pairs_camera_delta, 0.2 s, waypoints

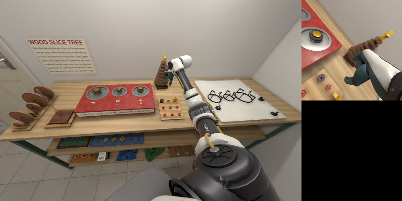R 128 -143 794, -4 71 70, -43 -64 63, 36, tips 15 12 125, 15 82 126, 6 44 75, -10 41 66, -21 39 59. Base. Head -36 41. Camera 611, 3 -71 -70

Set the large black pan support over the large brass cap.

rotation rx=+0.0 ry=+0.2 rz=+0.3 grip=+1 thumb thumb_x=+0 thumb_y=-1 thumb_z=+0 index index_x=+0 index_y=+0 index_z=+0 middle middle_x=-1 middle_y=+0 middle_z=+0 ring ring_x=+0 ring_y=+0 ring_z=+0 little little_x=+0 little_y=+0 little_z=+0 | base forward=-2 left=-3 turn_left=+0.0
